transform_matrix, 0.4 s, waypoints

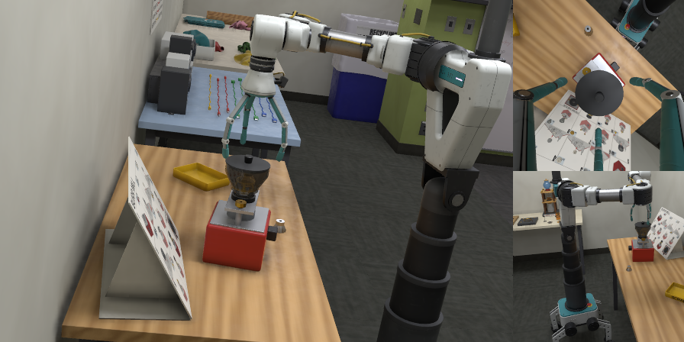R 521 -76 287, 0 0 -100, 0 100 0, 139, tips 0 -76 200, 66 38 200, -66 38 200. Base. Camera 923 1397 772, -26 -91 -33, -96 23 14
matrix: -1.000 0.001 0.000 0.521 0.001 1.000 -0.003 -0.076 0.000 -0.003 -1.000 0.287; gripper: 0.139; thumb: 0.000 -0.076 0.200; index: 0.066 0.038 0.200; middle: -0.066 0.038 0.200
base: 0.000 0.000 0.000

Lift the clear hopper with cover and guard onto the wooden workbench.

matrix: -1.000 0.001 0.000 0.520 0.001 1.000 -0.002 -0.076 0.000 -0.002 -1.000 0.242
